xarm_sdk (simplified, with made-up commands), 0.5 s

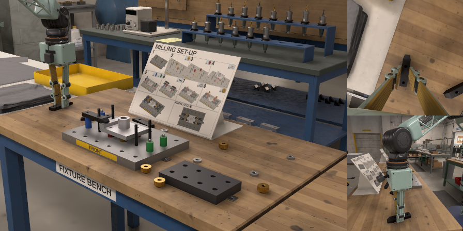R 932 515 878, 0 0 -100, 22 -98 0, 27. Camera -124 -1056 1436, 70 63 -32, 67 -74 1
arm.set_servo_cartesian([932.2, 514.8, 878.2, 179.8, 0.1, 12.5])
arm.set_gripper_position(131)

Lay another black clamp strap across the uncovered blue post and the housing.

arm.set_servo_cartesian([928.5, 489.9, 964.2, 180.2, 0.1, 5.8])
arm.set_gripper_position(0)
